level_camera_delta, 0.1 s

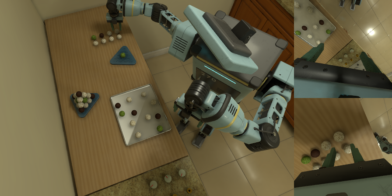R -227 1081 1161, 1 100 -1, 100 -1 -3, 44. L 171 825 351, 0 100 0, 79 0 -61, 110. Base. Camera 1151, 0 88 47, 100 1 0

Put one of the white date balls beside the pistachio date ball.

R493508524501500501500 L500500500 B500500500
